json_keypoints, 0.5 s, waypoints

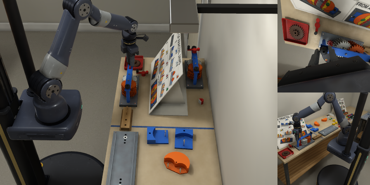R 405 349 927, 0 1 -100, 50 -87 -1, 32. Base. Camera 527 -1120 2022, -4 75 -67, 100 4 -2
{"arm": {"points": [405.6, 348.4, 1046.6, 392.1, 371.5, 926.8, 417.9, 326.8, 926.4]}, "base": [0.0, 0.0, 0.000]}

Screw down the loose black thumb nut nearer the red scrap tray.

{"arm": {"points": [406.5, 349.0, 1046.1, 396.2, 366.3, 926.3, 415.4, 332.8, 926.0]}, "base": [0.1, 0.0, 0.000]}
